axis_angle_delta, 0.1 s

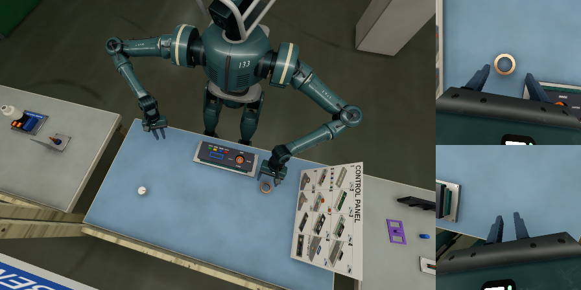R 367 -294 925, 31 14 -94, 44 -90 0, 24. L 439 286 893, 34 -2 -94, -7 -100 0, 76. Base. Camera 717 140 1873, -37 -13 -92, -27 96 -2

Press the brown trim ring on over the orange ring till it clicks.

right position: 0.0 0.0 0.0
left position: 0.2 1.0 -0.4; rotation: -0.13 0.00 -0.99 1.3
base: 0.0 0.0 0.0
